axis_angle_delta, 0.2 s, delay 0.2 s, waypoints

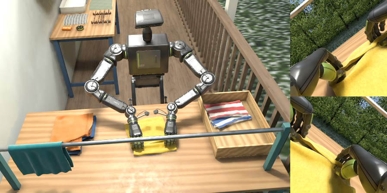R 604 -87 822, 50 13 -86, 84 14 52, 14, tips 16 36 123, 21 67 126, 4 65 126, -13 64 122, -29 66 110. L 603 72 828, 47 -13 -87, -86 14 -48, 4, tips 18 -35 125, 21 -54 126, 4 -53 126, -13 -47 122, -28 -49 109. Base. Camera 1617 -79 2119, -75 2 -66, 6 100 -3

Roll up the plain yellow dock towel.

right position: -0.6 0.2 -0.2; rotation: -0.02 0.99 0.13 4.4; gripper: 4.4; thumb: -0.2 -2.4 0.1; index: 0.0 0.4 0.0; middle: 0.0 0.8 -0.1; ring: 0.0 0.7 0.0; little: 0.1 0.8 -0.1
left position: -0.1 0.0 0.1; gripper: 0.0; thumb: 0.0 -2.0 -0.7; index: -0.1 1.3 -0.5; middle: 0.1 0.7 -0.4; ring: 0.0 0.0 0.0; little: 0.0 0.0 0.0
base: 0.0 0.0 0.0
